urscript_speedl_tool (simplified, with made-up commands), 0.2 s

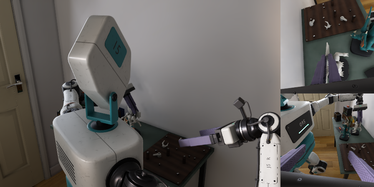R 181 461 738, -70 48 53, 67 18 72, 128. L -35 648 1343, 47 83 -31, -66 9 -75, 7. Camera 1533, 0 37 93, 100 1 0

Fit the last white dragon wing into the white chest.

right: speedl(in_tool([0.000, 0.000, -0.001, 0.00, 0.00, 0.00]), a=5)
right: rq_move(0)
left: speedl(in_tool([0.000, -0.005, 0.006, -0.16, -0.05, -0.05]), a=5)
left: rq_move(255)
